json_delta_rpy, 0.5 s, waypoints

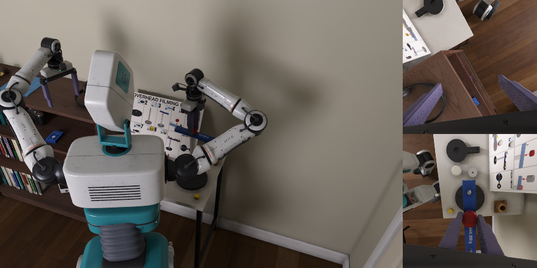R 341 -289 1033, 0 0 -100, 81 -58 0, 32. L 530 300 1088, 0 0 -100, -71 70 0, 128. Base. Camera -838 -190 1929, 78 -9 -61, -9 -100 4

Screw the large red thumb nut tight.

{"right": {"position": {"x": -0.1, "y": 0.0, "z": 0.0}, "rotation": {"roll": 0.0, "pitch": 0.0, "yaw": -61.9}, "grip": 0.18}, "left": {"position": {"x": -0.1, "y": 0.0, "z": 0.4}, "rotation": {"roll": 0.1, "pitch": -0.1, "yaw": -0.1}}, "base": {"forward": -0.1, "left": 0.0, "turn_left": 0.0}}
